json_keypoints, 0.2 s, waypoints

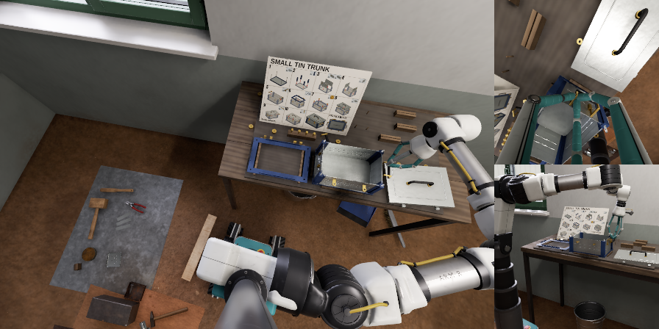R 554 -440 128, -4 15 -99, -99 -15 2, 1, tips 0 -9 199, 4 4 199, -4 3 199. Base. Camera 44 5 1048, 34 11 -93, 29 -96 -1
{"arm": {"points": [559.1, -457.9, 246.2, 564.6, -438.1, 127.5, 544.1, -441.2, 127.8], "thumb": [0.0, -9.4, 199.0], "index": [3.7, 3.7, 198.8], "middle": [-4.5, 3.3, 198.9]}, "base": [0.0, 0.0, 0.000]}

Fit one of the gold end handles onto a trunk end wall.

{"arm": {"points": [559.1, -458.5, 241.6, 568.1, -438.2, 122.8, 540.7, -442.2, 123.3], "thumb": [0.0, 3.6, 194.6], "index": [-10.8, -6.4, 191.2], "middle": [11.4, -6.9, 191.0]}}
